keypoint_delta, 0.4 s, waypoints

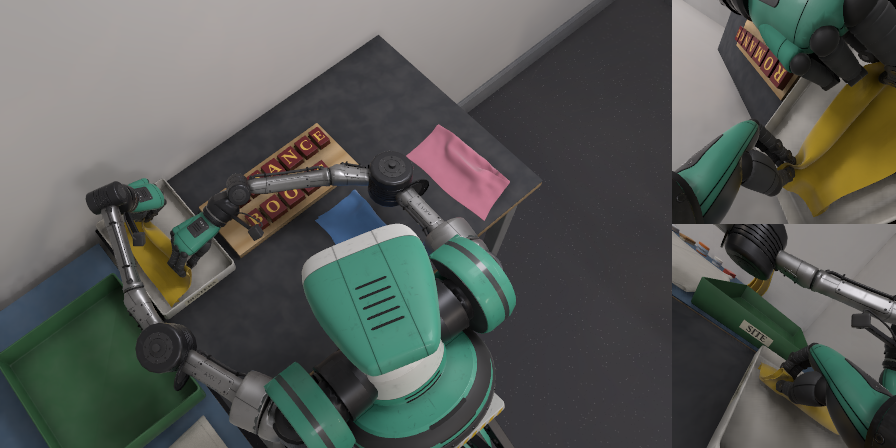R -385 1471 612, -32 91 -27, -71 -42 -57, 0, tips 16 50 123, 23 64 124, 6 59 126, -10 43 56, -22 42 51. L -498 1471 743, -39 92 7, -75 -27 -60, 0, tips 15 -34 124, 24 -46 124, 5 -46 124, -10 -43 56, -22 -41 51. Base. Camera 1520, -3 90 44, 100 4 0

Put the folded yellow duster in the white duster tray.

R514512512496499496496498497t500516493i500495498m499488495r500500500l500500500 L514511510497498500497498500t502482494i497508497m500508495r500500500l500500501 B500500500
